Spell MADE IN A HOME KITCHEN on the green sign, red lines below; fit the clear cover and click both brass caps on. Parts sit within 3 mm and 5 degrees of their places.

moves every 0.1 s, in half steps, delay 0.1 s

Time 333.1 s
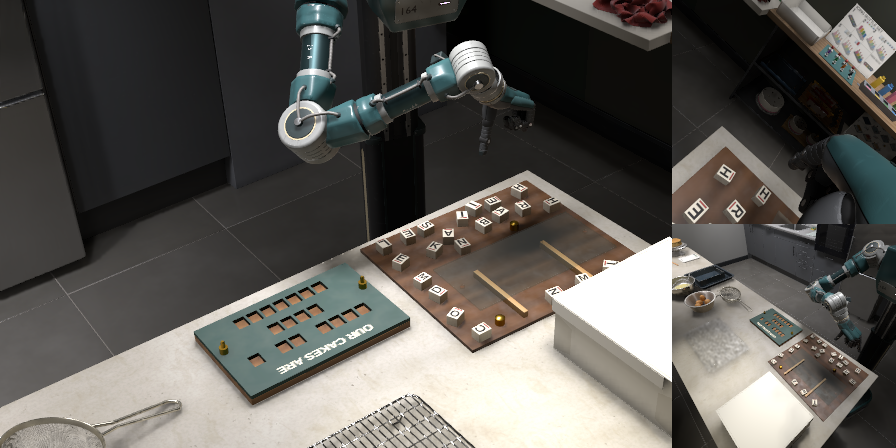C534 R561767697500600500576500565072t515488623i515606624m506544574r490540567l479539560e470748681

R502512502t500503501i500497501
R502528502t500509502i500492502
R500550502t500511501i500489501
R500568502t500511500i500488500
R500586500t500510500i500489500
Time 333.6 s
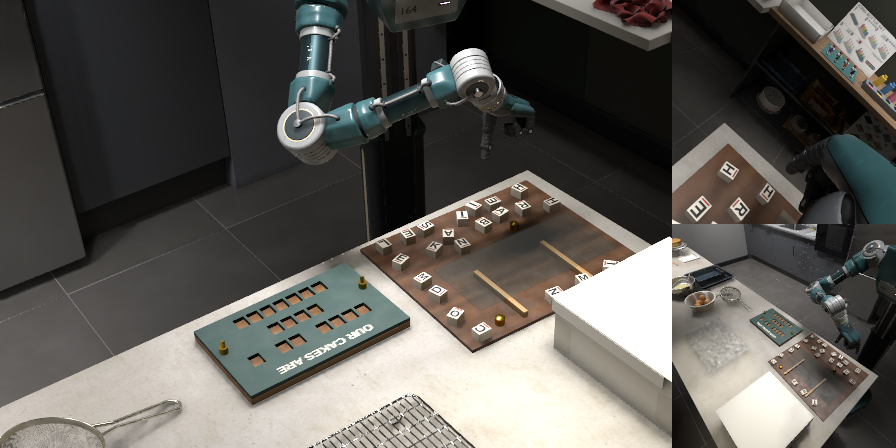C534 R561775696500600501576500565057t515498625i516595626m506544574r490540567l479539560e468751684

R500592500498500500500t500511500i500488500
R500588500t500513500i500487500
R500576502t500511500i500488500
R500554502t500510500i500495500
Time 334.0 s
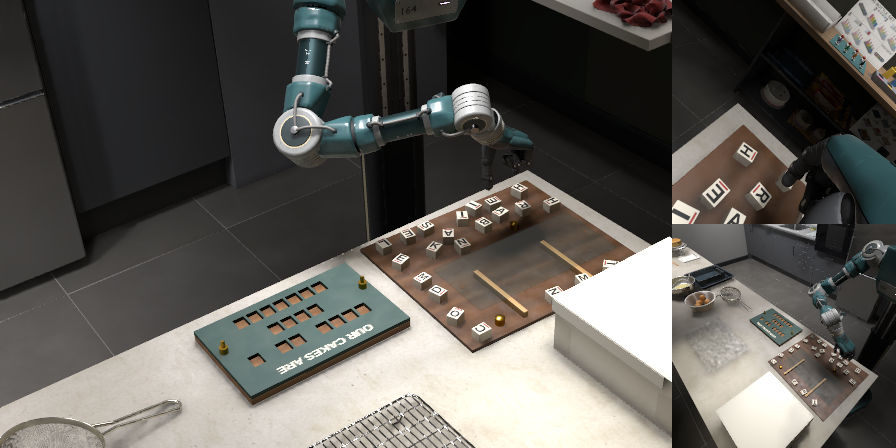C534 R561791696500600500576500565038t515509625i516582625m506544574r490540567l479539560e466755689

R502536502t500508500i500495500
R502516500t500501499i500495499r500500499l500500499
R502506502t501511498i501483497m500500498r500500497l500500498
Rt500501500i500499500m500500501r500500499l501500500
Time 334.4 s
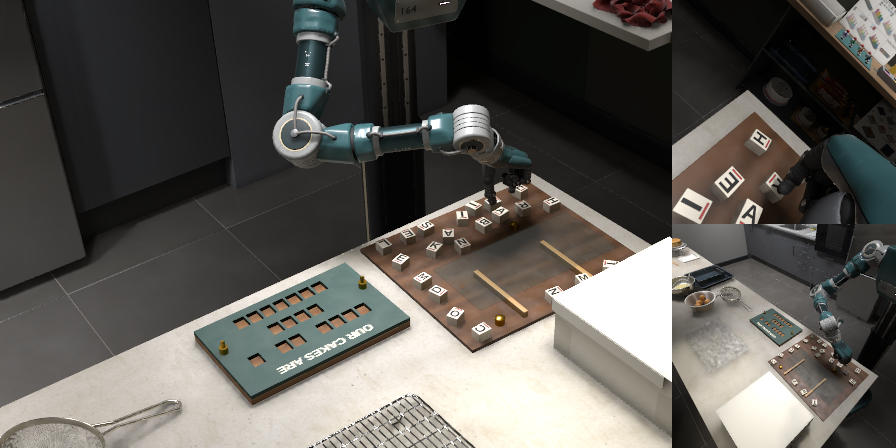C534 R561799696500600500576500565024t515519624i516572625m506544574r490540566l479539559e465758691

Rt500511499i500493499m500500499r500501499l500500499
Rt499497501i499508502m500500501r500500501l500500501
R501508504i499505501r500500501
R503520508500500502500
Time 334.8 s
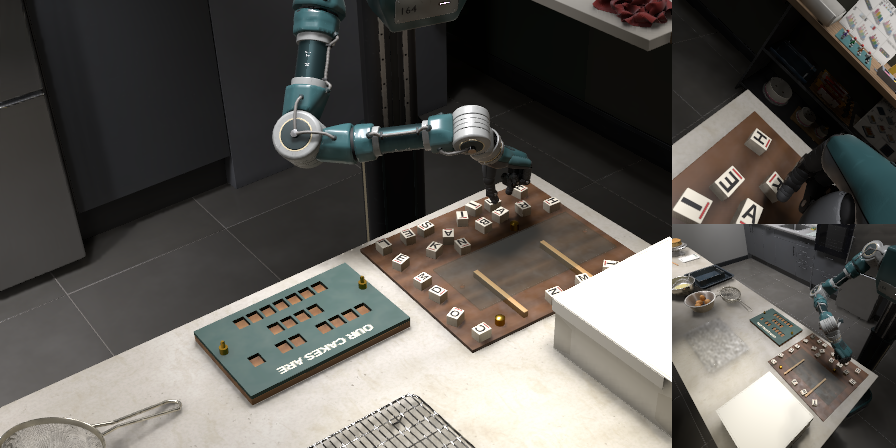C534 R561799696500600500576500565016t515525624i516569625m506543573r490540565l478539559e465758692

R504534513
R504542515
R503546510
R501546506
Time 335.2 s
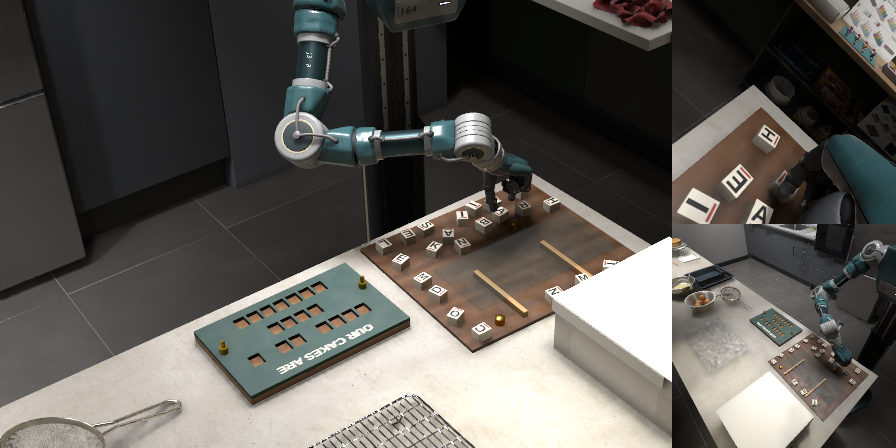C534 R561807698499600500576501565022t515521624i515573626m506543574r490540566l478539560e466760694

R502538502
R502526502
R502512502
hold
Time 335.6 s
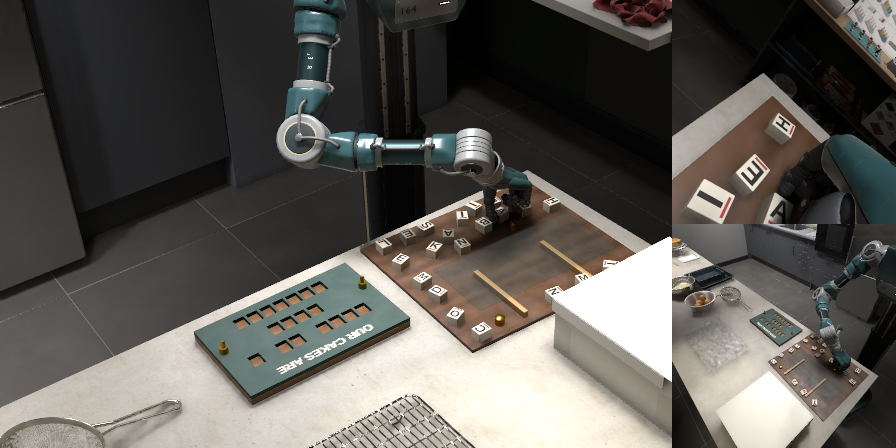C534 R561813698500600500576500566022t515521624i515572625m506543574r490540566l478539560e466761696

R500508502
hold
R500504502
R498494502t501499500i500502500
R497482504
R497480504
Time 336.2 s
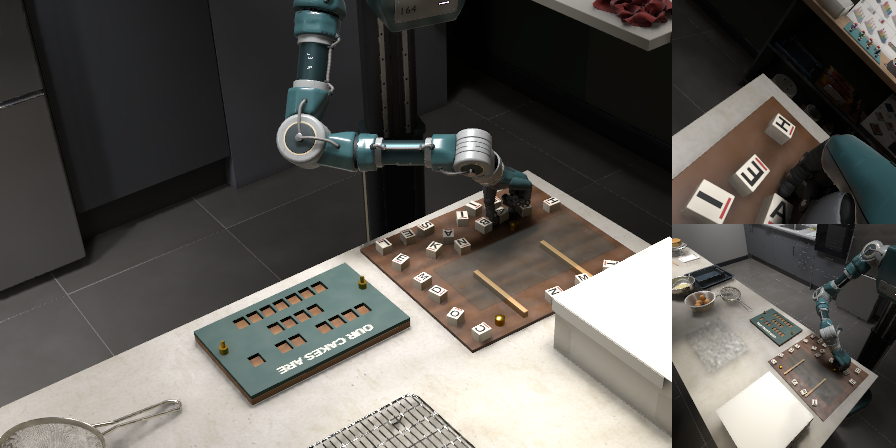C534 R561812698499600500576501565022t515521624i515573625m506543574r490540566l478539560e466761695

Ri500499500
hold
hold
Rt500503500i500498500
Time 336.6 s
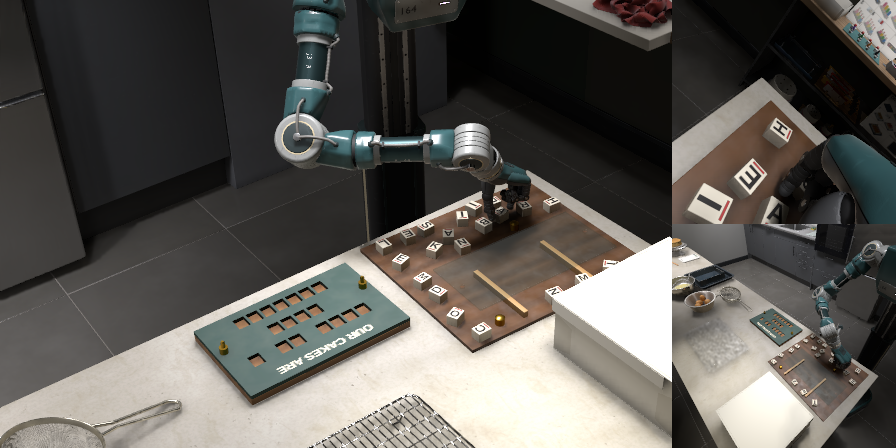C534 R561810698499600500576501565023t516520624i515573625m506543574r490540566l478539560e466761695

R502502502t500505500i500495500
hold
R502502502t499505500i499495500
Rt499504500i499495500
Rt500504500i500495500
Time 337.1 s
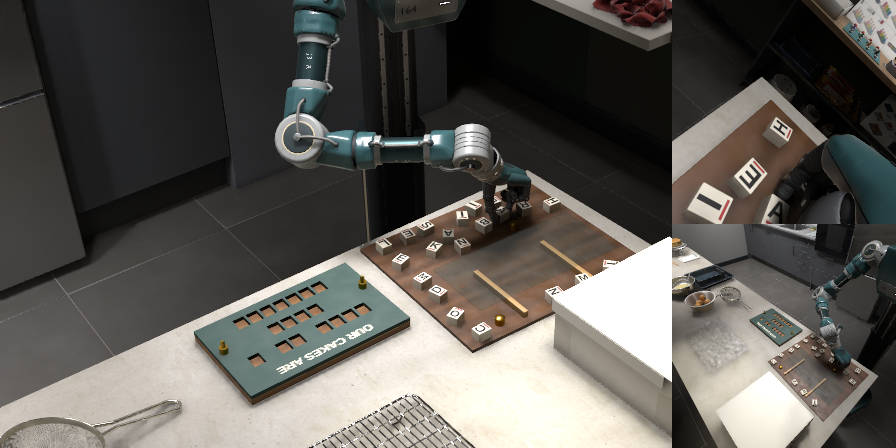C534 R561810698499600500576501565015t515526624i515568626m506543574r490540566l478539560e466761695

R502496502t500502499i500497499
R502492502t500506498i501493498m500500499r500500499l501500499
R502480502t501511497i502489497m500500497r500500497l501500497
R498464500t501513497i502488497
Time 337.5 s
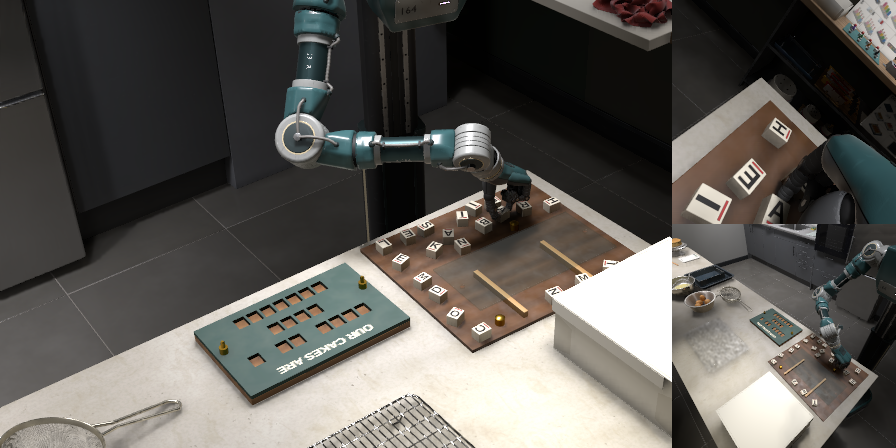C534 R561809698499600500576501565013t515527624i515566625m506543573r490540566l479539559e466760695

R491440493500506500500t501513497i502488497m500500497r500500497
R480426483500514500500m500500497r500500497l501500498
R457440462500528500500m500500497l501500498
R434464438500542500500m500500497r500500497l500500498
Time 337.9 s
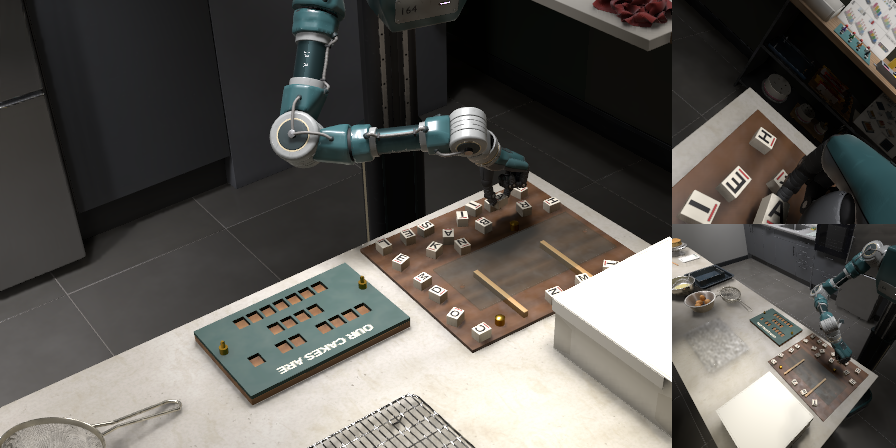C534 R558797695500600500580501560012t515528624i516566625m506544569r490540562l479539556e460756692

R420486424500552500500m500500497r500500497l500500498
R418496424500554500500
R420500424500552500500m500500497r500501498l500501498
R422500424500552500500
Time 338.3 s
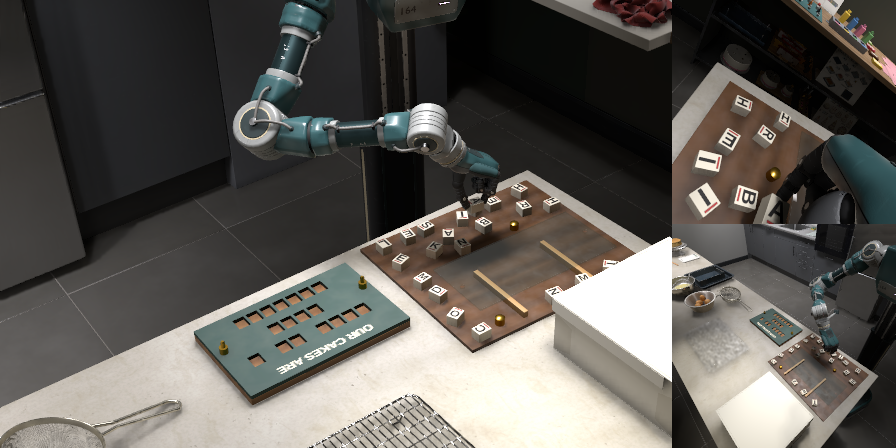C534 R541794680500600500596500529012t515528624i516566625m506544566r490540559l479540553e441751697

R420498422500552500500
R420498422500552500500t502512497m500501498r500501499l500501499
R420500422500552500500
R420500424498554500500
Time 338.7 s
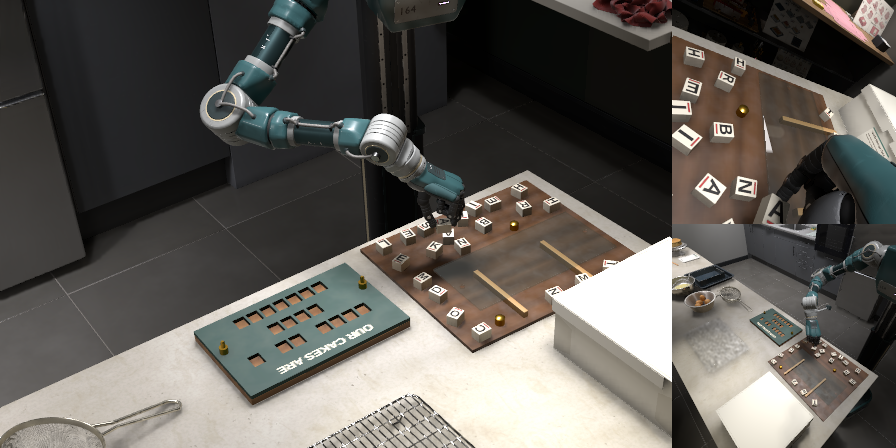C534 R525794664500600500600500492012t515528624i516566625m506544563r490541557l478541552e428745703

R418500424498554502500r499501499l500501499
R420498424500552502500
R420498422500552500500
R420498422498552500500r500502499
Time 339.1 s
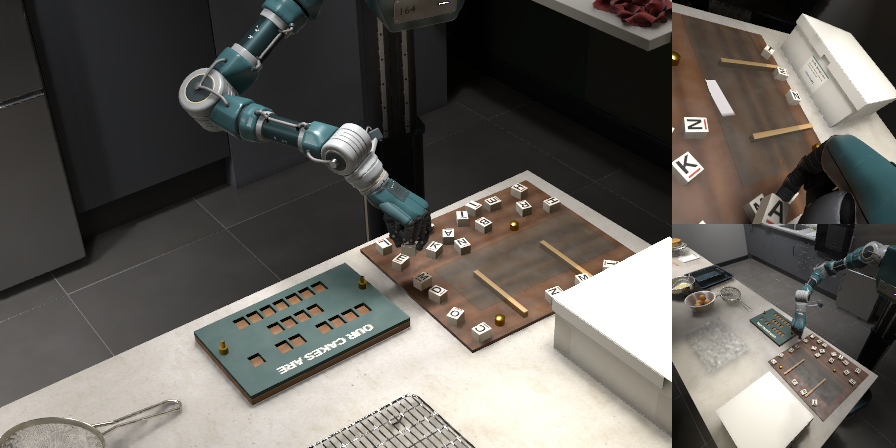C534 R508794648499600501590501456012t516528624i516566625m506545563r490542556l478542551e421739707

R420500422498552500500
R422502424500552500500
R427508431500548502500
R438516441498542502500
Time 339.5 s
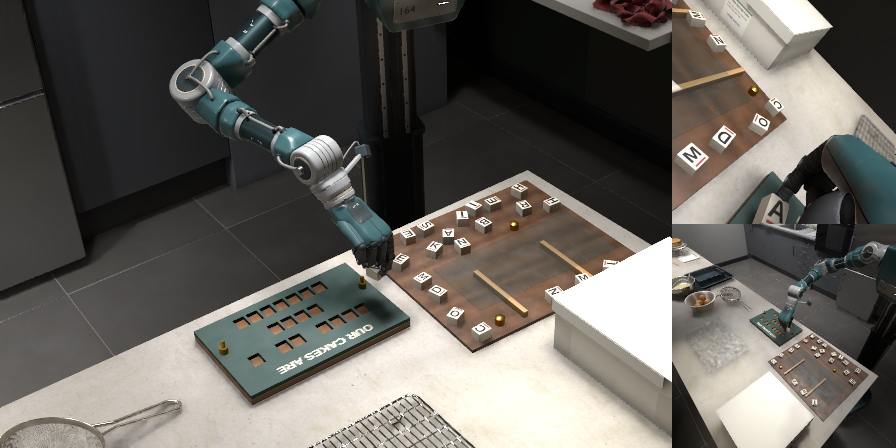C534 R491794632500600501568500426012t516528624i516566625m506545563r490543556l478542551e419737708

R461526464498526502500
R484528484498512500500
R498520498
hold
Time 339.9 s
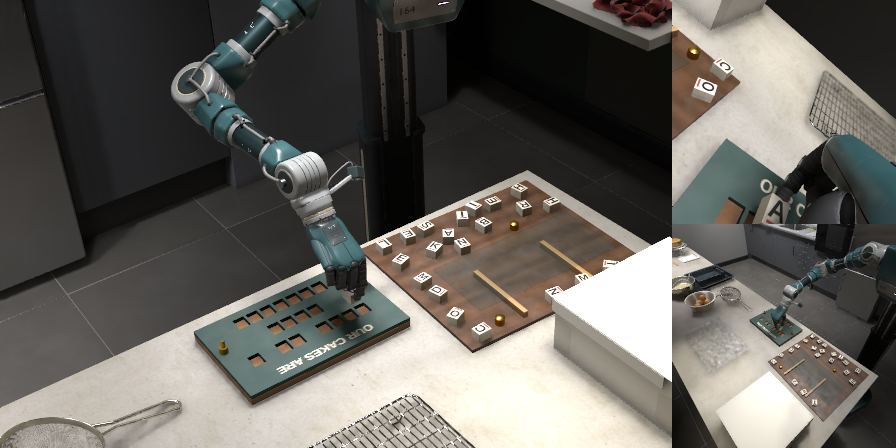C534 R483800625500600500555500416012t516528624i516566625m506545563r490543556l478542551e420740709

R501500504500500502500
hold
hold
hold
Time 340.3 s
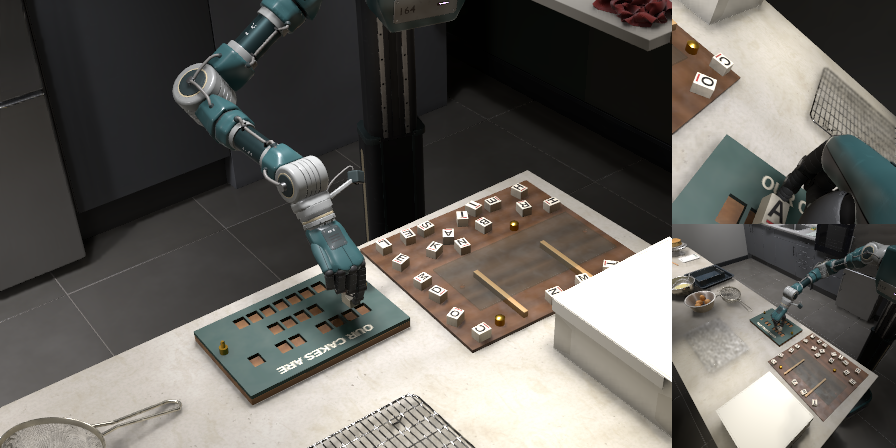C534 R483800625499600500555500416012t516528624i516566625m506545563r490543556l478542551e420740709

hold
R504496503
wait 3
R495502503500502500500
R491508505500504500500
R494520503
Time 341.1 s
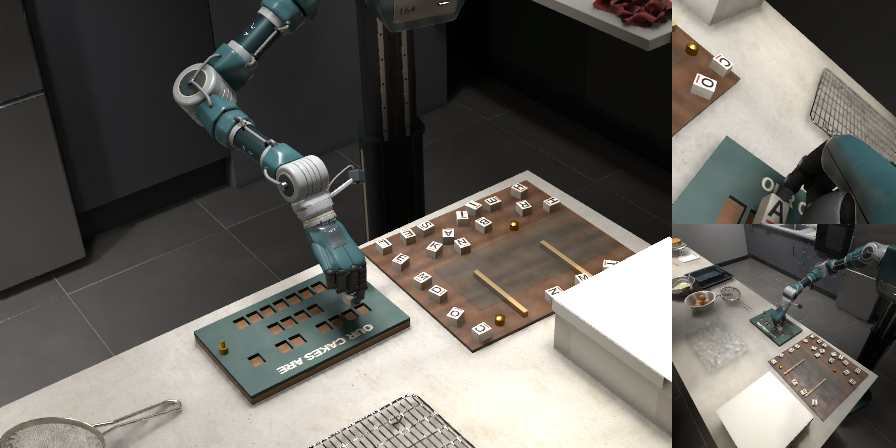C534 R483800625499600500554500416012t516528624i516566625m506545563r490543556l478542551e420740709

R499530504
R502530502
R502520502
R502512502
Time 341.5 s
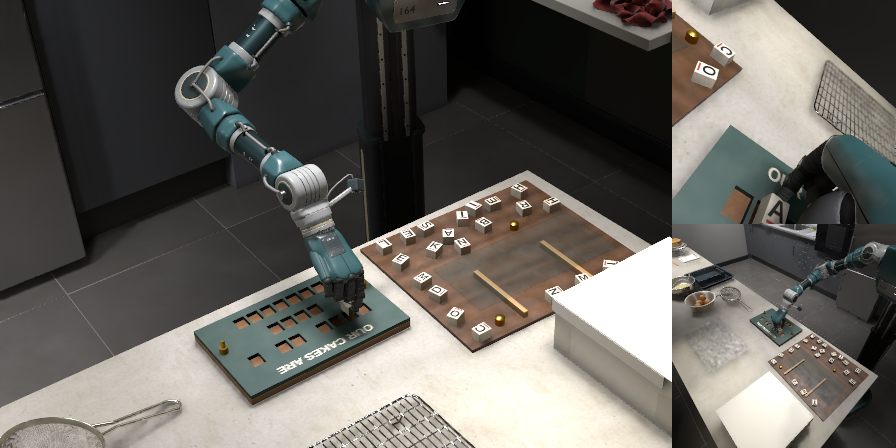C534 R482806625499600500553501415012t516528624i516566625m506545563r490543556l478542551e421742710

R501512504
R502512502
R502510502
R502506502
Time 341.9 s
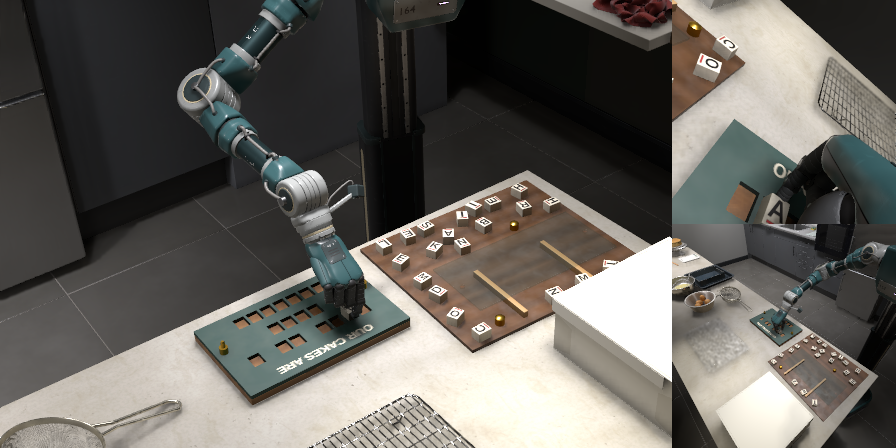C534 R482808625499600500553501415012t516528624i516566625m506545563r490543556l478542551e422743710

hold
hold
hold
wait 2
R500498502
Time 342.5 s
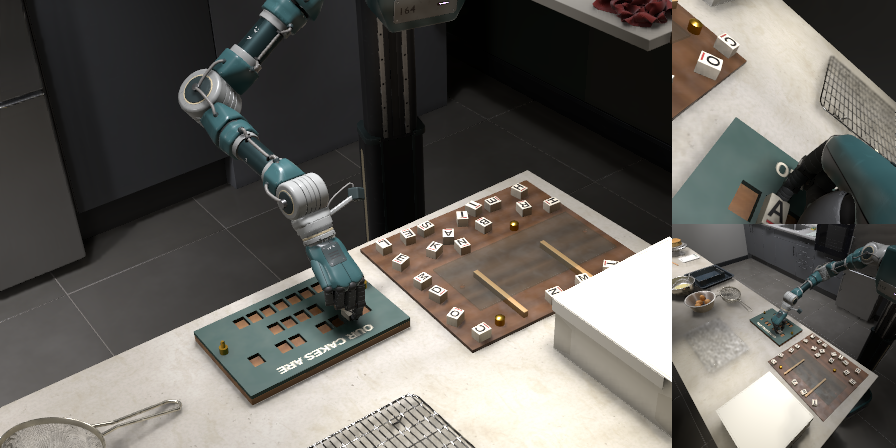C534 R482809625499600500553500415012t516528624i516566625m506545563r490543556l478542551e422743710

hold
hold
hold
Rt501506499i501494499
Rt499500500i500499500
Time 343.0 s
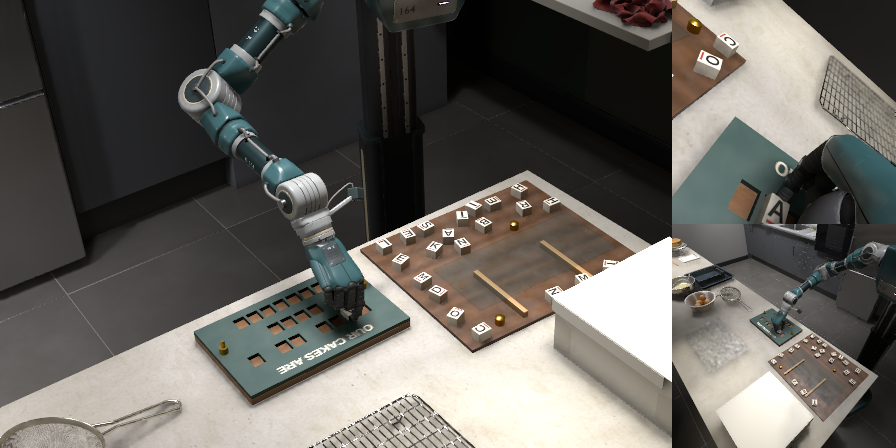C534 R482809625499600500553500415012t516528624i516566625m506545563r490543556l478542551e422743710

R502496502t500499500i500501500
Rt500498500i500502500
R502494502t500498500i500502500
Rt500497500i500503500
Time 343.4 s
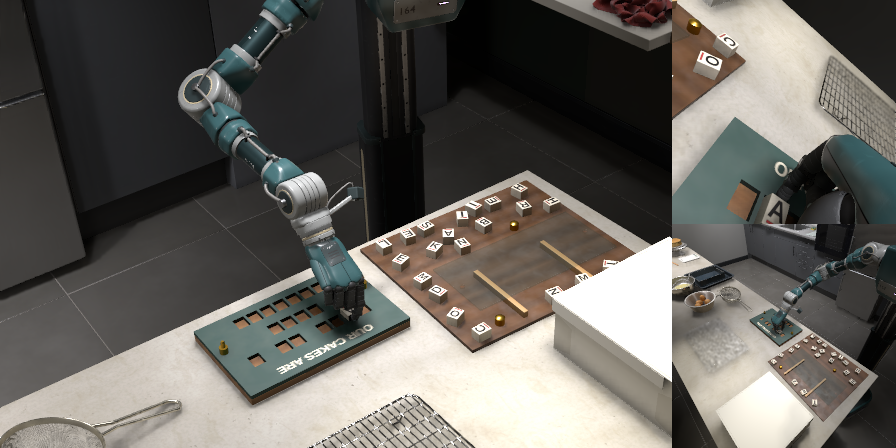C534 R482809625499600500553501415015t516526624i516568626m506545563r490543556l478542551e422743710

R501494504t500494500i500506500m500499504r500498504l501498502
R501494504m500498507r500499503l500499503
R501484504m500498508r500498507l501498506
R505470507500496500500m500500506r500500504l500499504
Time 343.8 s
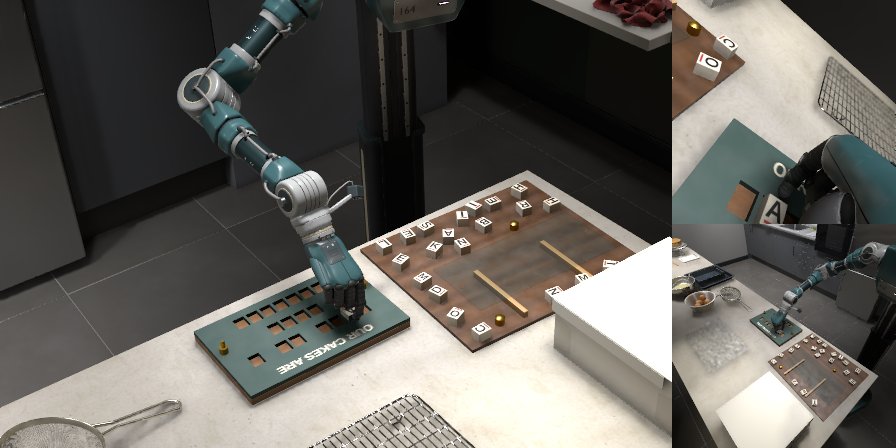C534 R482808625499600500553501415023t516520624i516574626m506543568r490542559l478541553e421742710

R514446516500486500500m500501505r500500504
R524434530500472500500t499500500i499500500r500500502l500500502
R536446547500456500500r500500502
R544472559500444500500
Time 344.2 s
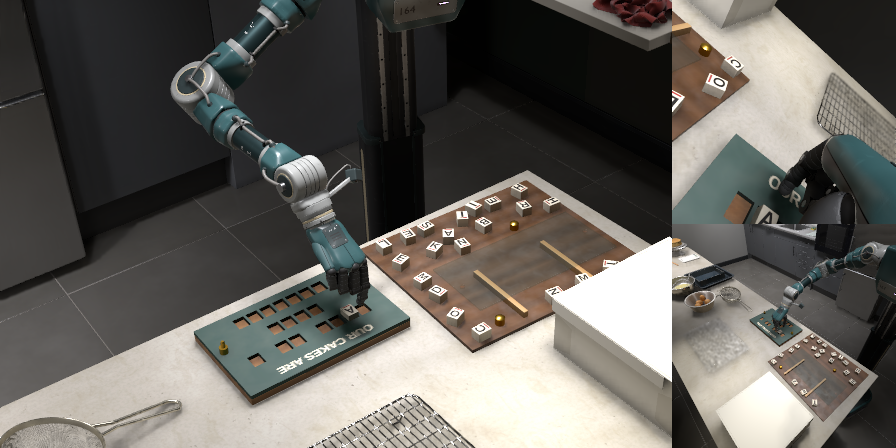C534 R485797628499600500564500423025t515519624i515574626m506543574r490541564l478540557e417736709

R550490561500438500500r500499501l500500501
R552496562500438500500r500499501
R554500562500438500500
R552500564500438500500r500499501l501500501
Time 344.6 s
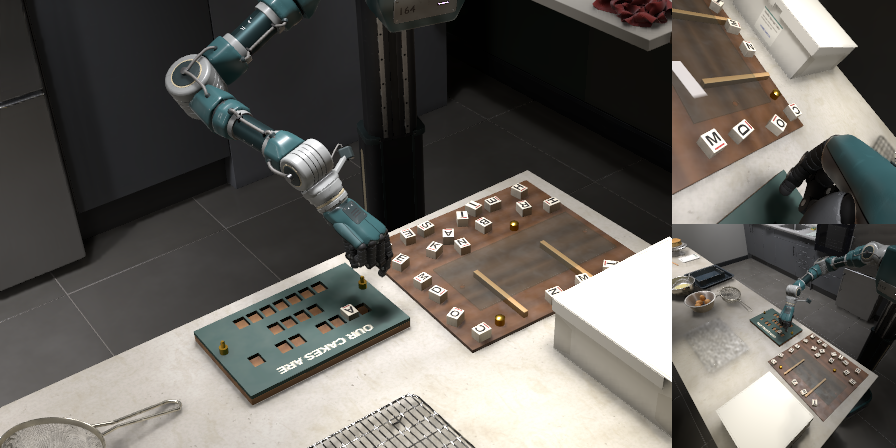C534 R494795639499600499588500452025t515519624i515574626m506543574r490541565l478540559e417735708

R552500564500438500500
R550498561500438500500
R552500564502438500500l500499500
R552498562502438500500
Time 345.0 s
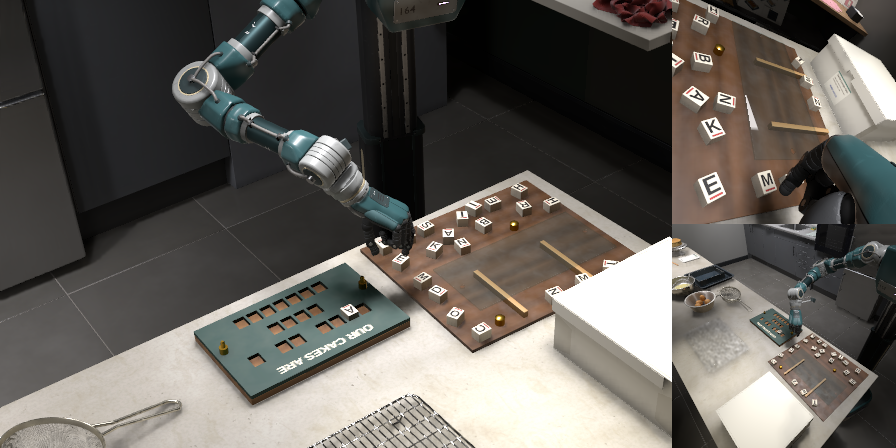C534 R505795652500600499600500499025t515519624i515574626m506543574r490540566l479540559e423739704

R552500562500438500500
R550500561500438500500
R550500563500438500500
R552498562500438500500
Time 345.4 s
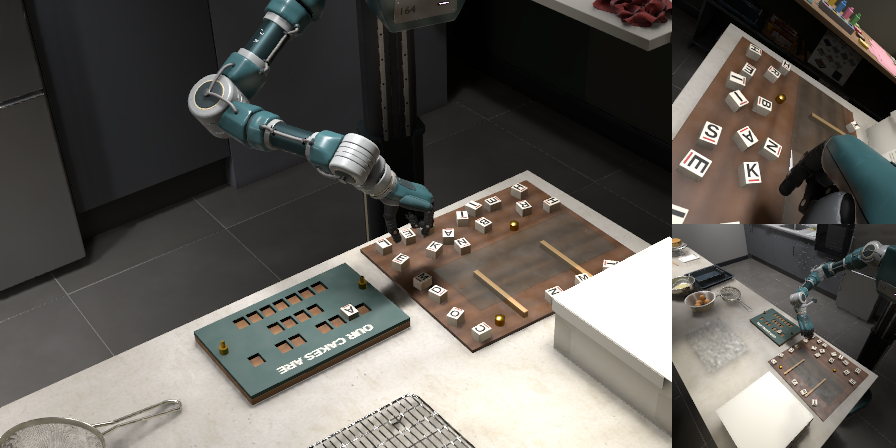C534 R516795665500600499591500542025t515519624i515574626m506543574r490540566l479539559e431743698

R552498562500438502500
R550498561500438502500
R550500561500440502500
R550500561502440500500
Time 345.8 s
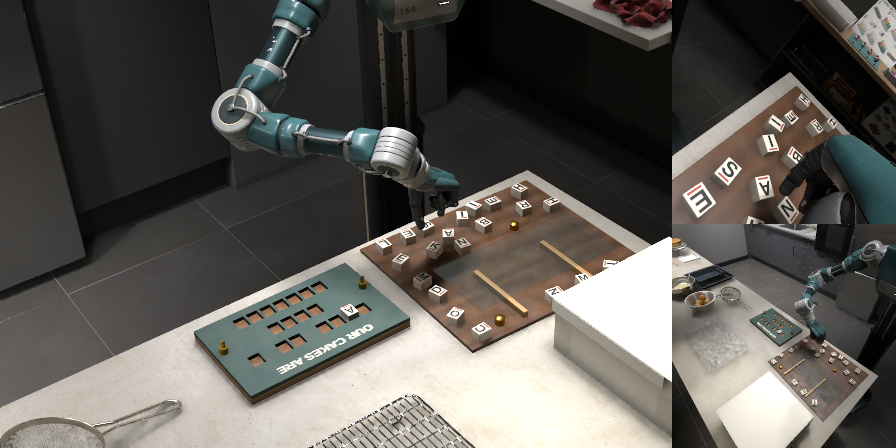C534 R526795677500600499564501577025t515519624i515574626m506543574r490540566l479539559e443748692

R552502562502438500500
R550504561500438500500
R549514557500442502500
R543524552500450502500
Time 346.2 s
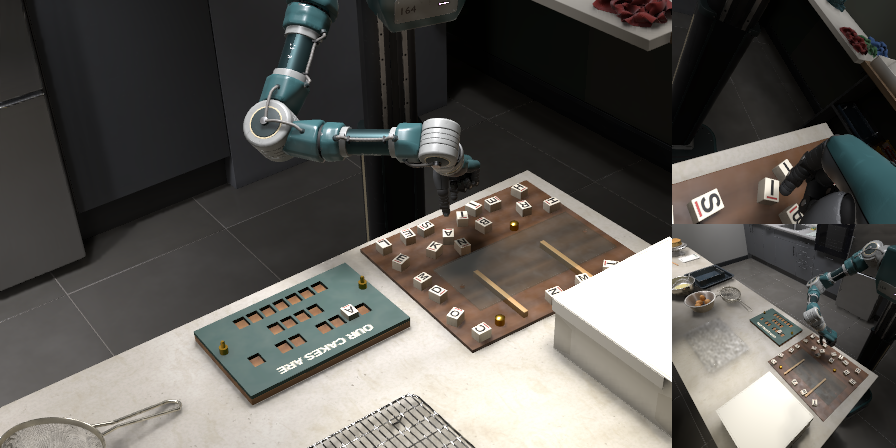C534 R535796687501600500530500595025t515519624i515574626m506543574r490540566l479539559e455751688

R533530541500462502500
R520528527500476500500
R508518513500488500500
hold
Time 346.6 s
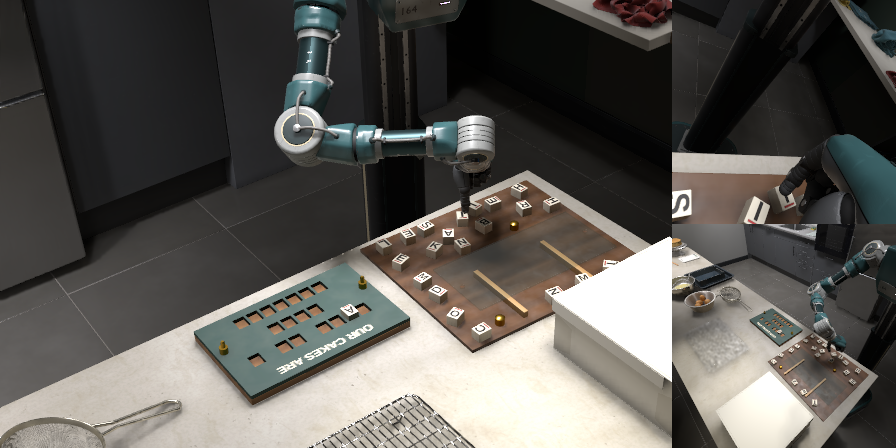C534 R542801695500600500503500600025t515519624i515574626m506543574r490540566l479539559e467753687

R502500502
hold
hold
hold
R499508504
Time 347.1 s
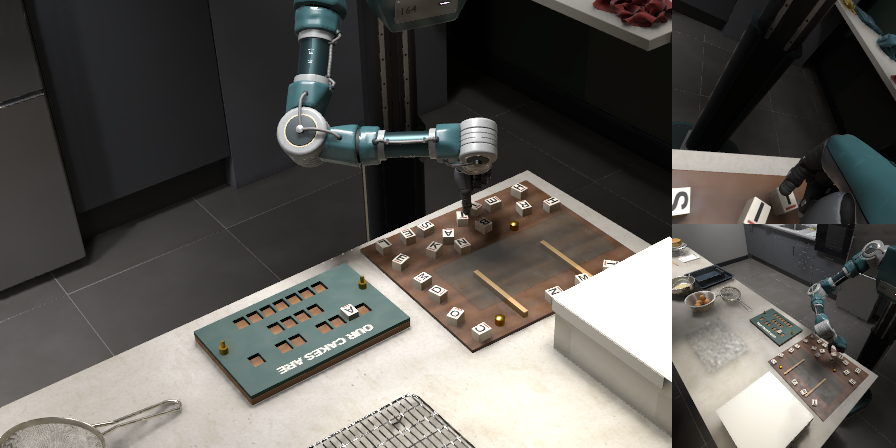C534 R542802696500600500501500600025t515519624i515574626m506543574r490540566l479539559e468754687

R497516506
R495528507
R495534507
R497532506
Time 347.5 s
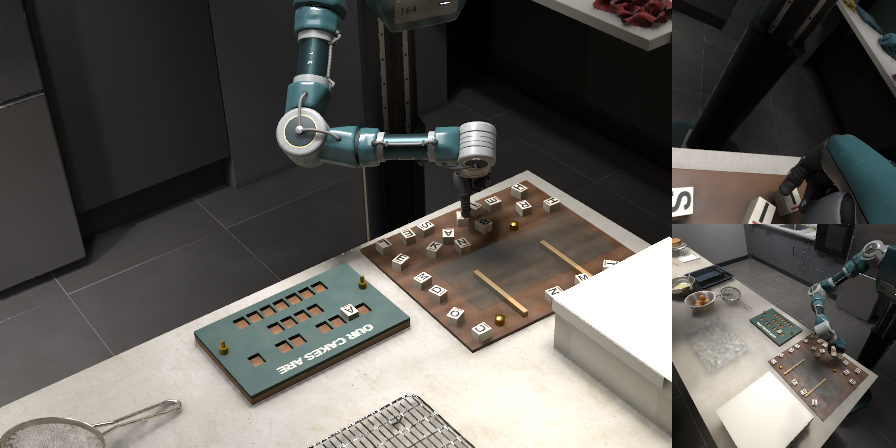C534 R541806697500600500501500600025t515519624i515574626m506543574r490540566l479539559e467755688

R499522504
R502510502
hold
hold
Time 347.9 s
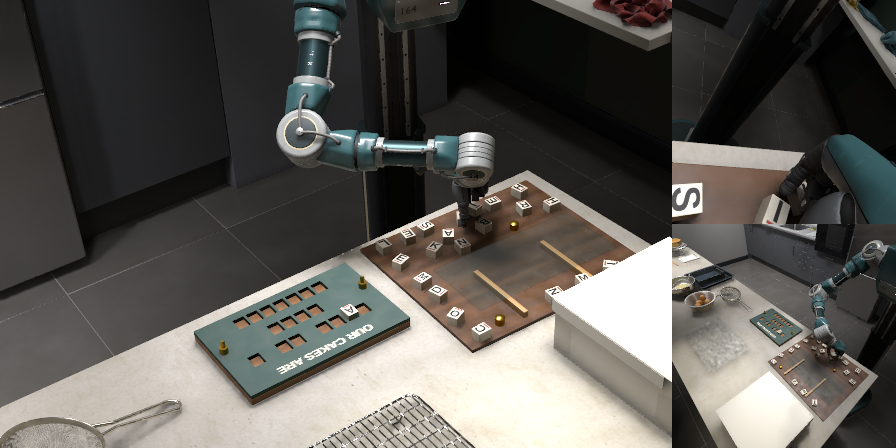C534 R541810697500600500501500600025t515519624i515574626m506543574r490540566l479539559e467756689

R502500502t500503500i500496500
R502502502t500505500i500494500
Rt500505500i500494500
Rt500504500i500493500
Rt500504500i500493500
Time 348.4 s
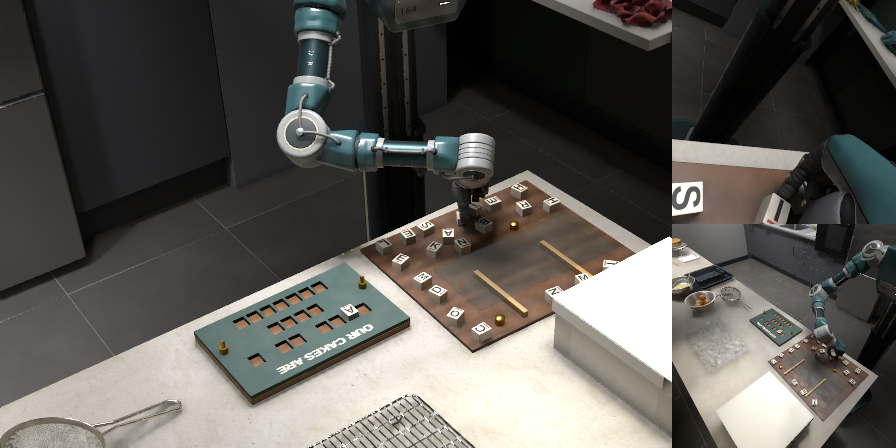C534 R541810697500600500501500600018t515524624i515570626m506543574r490540566l479539559e467756689

Rt500504500i500493500
R502496502t500501500i500497499
R502492502t500506499i501493498m500500499r500501499
R500480502t501511497i502488496m500500497r500500497l501501498
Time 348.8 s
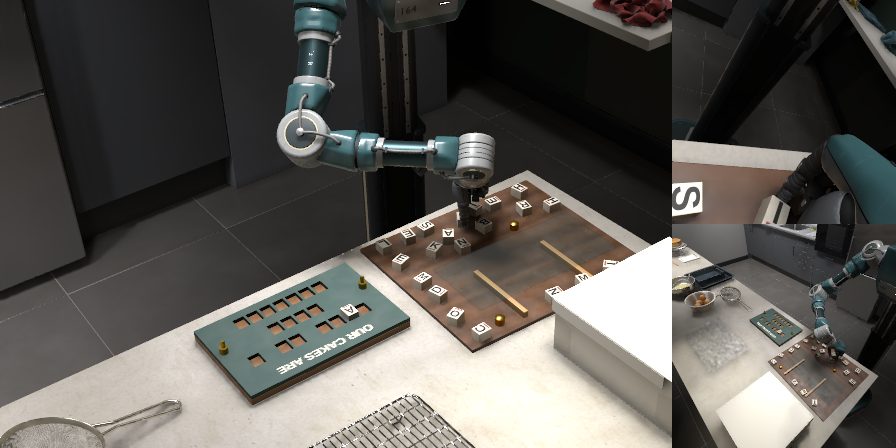C534 R541810697500600500501500600014t515525625i515565626m506544574r490540566l479539559e467756689

R498464502t501514496i502487496
R491440493500508500500m500500497r500500497l501501497
R482428481500518500500t501514496i502486496m500500497r500500497
R461442460500536500500m500500497r500500497l500500498
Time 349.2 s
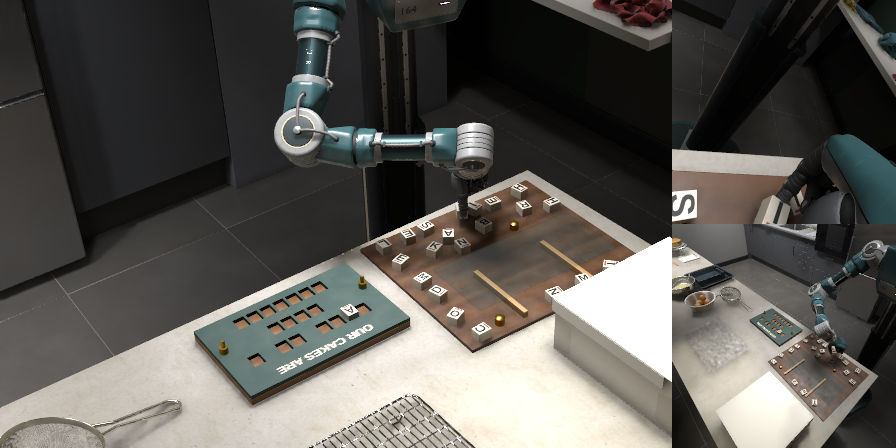C534 R540801696500600500504500600013t515526624i515564625m507544571r490540563l479540557e463753687

R445468444500550500500t501514497m500500497r500500497l500500498
R436488435500558500500
R437496433500558498500m500500497r500501497l500501498
R437498433500558500500
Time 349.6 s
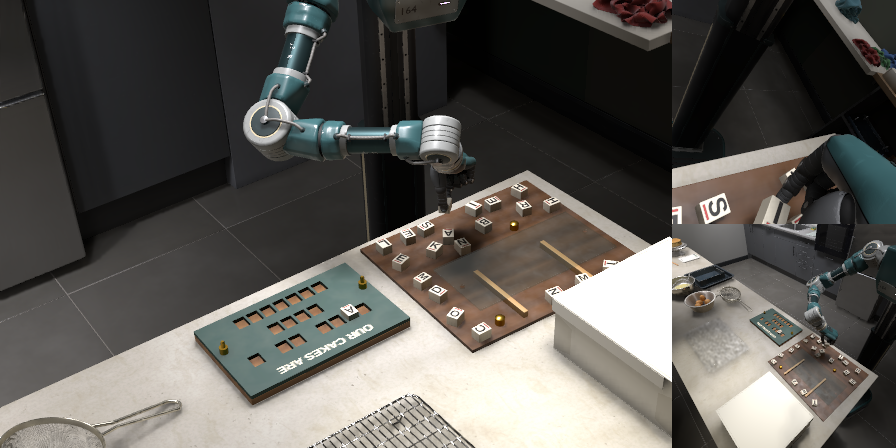C534 R528795684500600500538500592013t515526624i515564626m507544567r490540560l479540554e447748690

R437500433500560500500m500500497l500501498
R437500433500560500500m500500497r499501498l500501498
R437500433500560500500
R437500433500558500500
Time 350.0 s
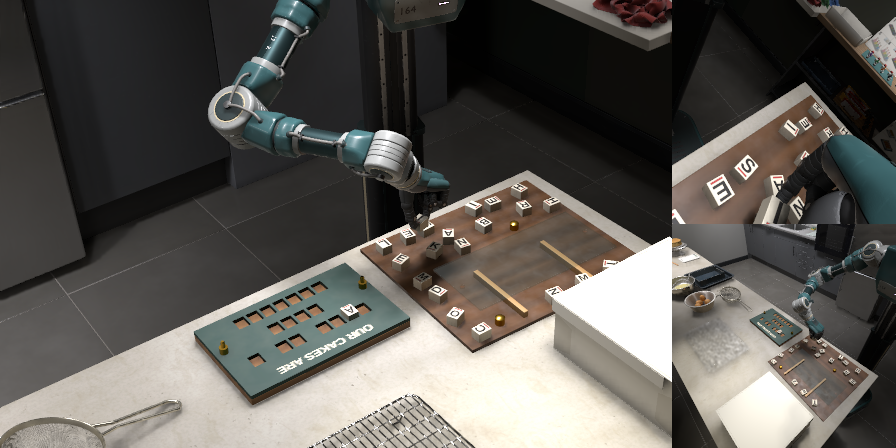C534 R515795670500600500573500569013t515526624i515564626m507544564r490541557l478541552e433743696

R437500433500558500500m500501499r500502499
R437498433500558500500
R437498433498560500500e456468524
R438500435498560500500e461470521
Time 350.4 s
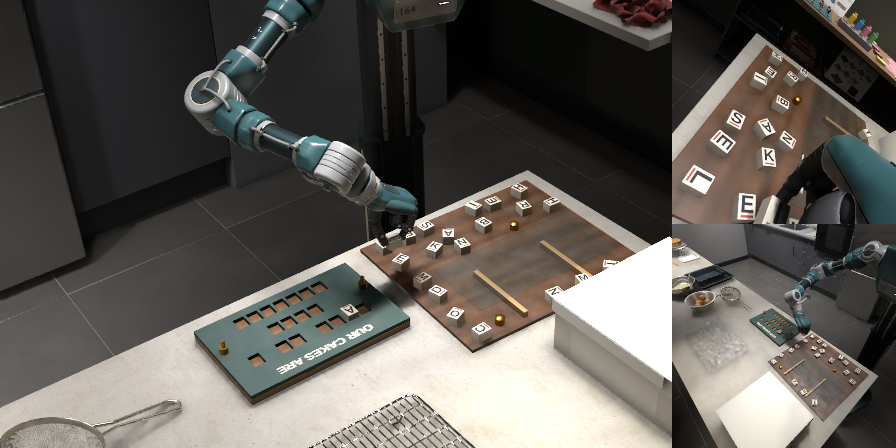C534 R502795655500600501594500534013t515526624i515564626m507545562r490543556l478542551e423737702

R437500433500558500500
R437498433500558500500
R437498433498560500500
R436500435498560500500
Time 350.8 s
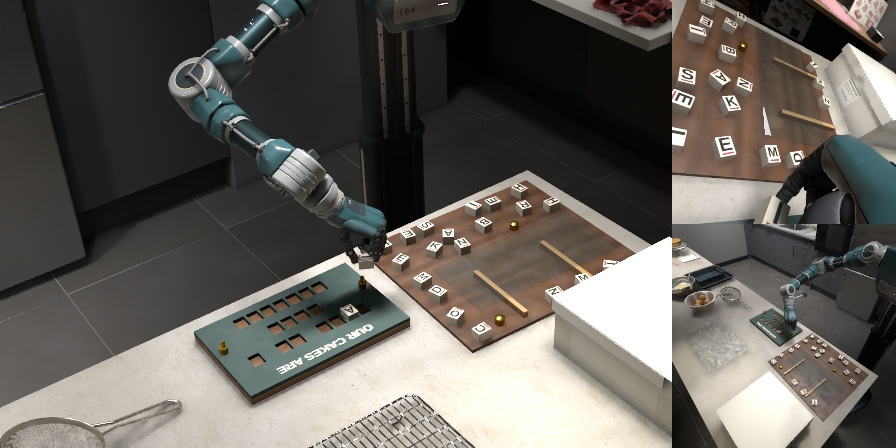C534 R490795643500600501600500497013t515526624i515564626m507545562r490543556l478542551e419734704

R437498433500558500500
R437498433500558500500
R437498431498558500500
R437500433498558500500
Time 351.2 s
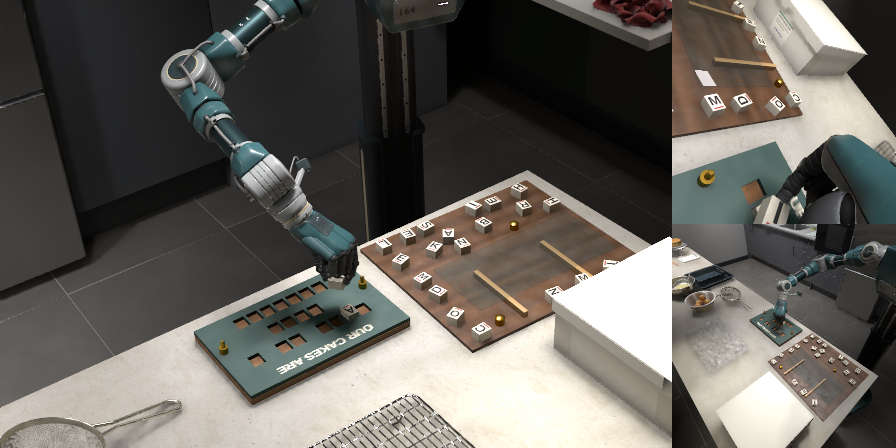C534 R475795627501600501588500452013t515526624i515564626m507545562r490543556l478542551e415730707

R440502435500558500500
R446514440500554502500
R455526449500546502500
R470534468498530502500
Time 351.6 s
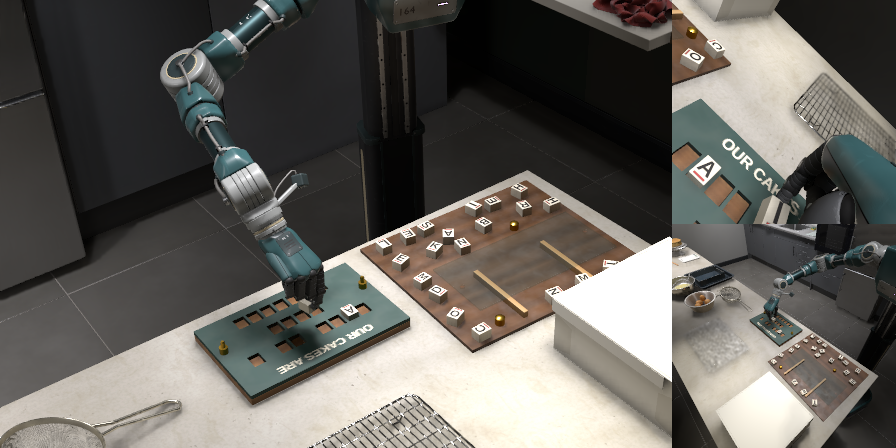C534 R463796615501600500566500425013t515526624i515564626m507545562r490543556l478542551e416731706

R486532486498514500500
R498520500
R502506502
R504500503500500502500
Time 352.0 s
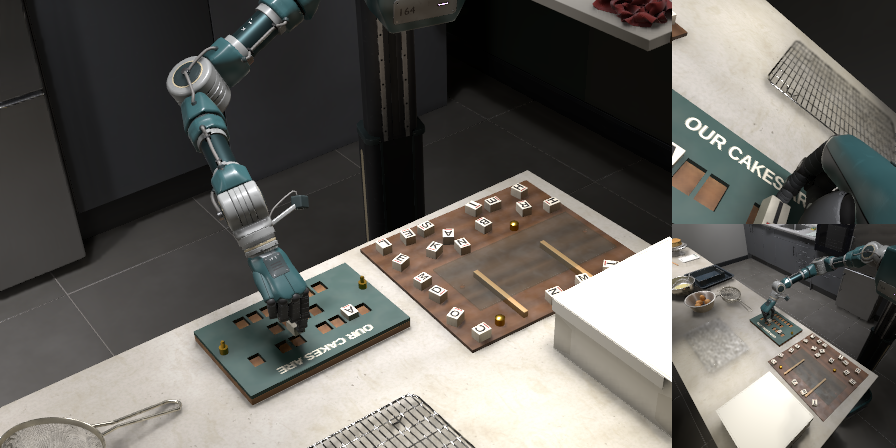C534 R459802610501600500555499416013t515526624i515564626m507545562r490543556l478542551e419734705

hold
hold
R502502500
R502506498498502500500
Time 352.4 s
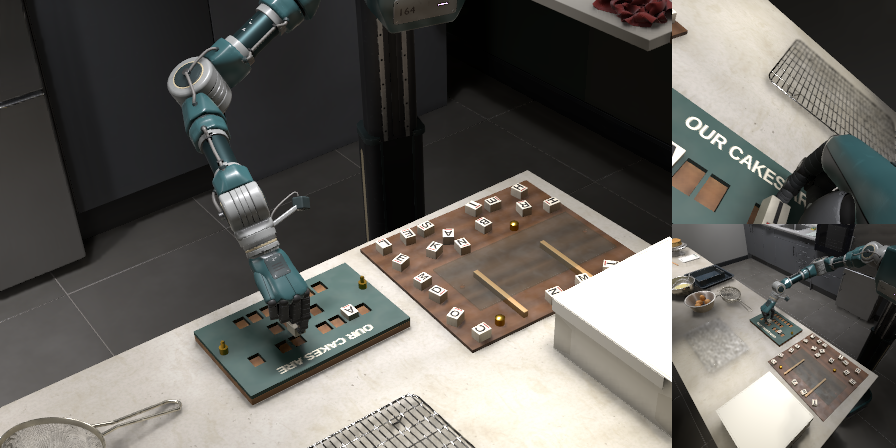C534 R459803610500600500555500416013t515526624i515564626m507545562r490543556l478542551e419734704

R502510500
R500512502
R502514502
R502514502
